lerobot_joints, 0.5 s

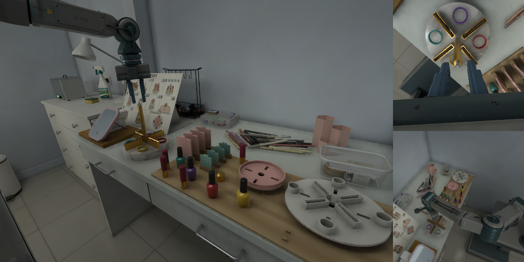R joints -64 63 -75 85 61 78 115, 589 234 208, 0 -1 -100, 77 -64 0, 25. Torso joints 512. Base. Camera 177 -368 349, 72 59 -37, 61 -79 -7
{"j1.pos": -63.6, "j2.pos": 63.4, "j3.pos": -74.6, "j4.pos": 85.3, "j5.pos": 61.3, "j6.pos": 78.3, "j7.pos": 114.7, "grip.pos": 23, "t1.pos": 511.9, "forward.pos": 0.0, "left.pos": 0.0, "turn_left.pos": 0.0}

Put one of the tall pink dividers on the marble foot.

{"j1.pos": -58.4, "j2.pos": 59.3, "j3.pos": -72.9, "j4.pos": 92.9, "j5.pos": 58.8, "j6.pos": 73.5, "j7.pos": 88.6, "grip.pos": 23, "t1.pos": 512.0, "forward.pos": -0.1, "left.pos": 0.0, "turn_left.pos": 0.0}
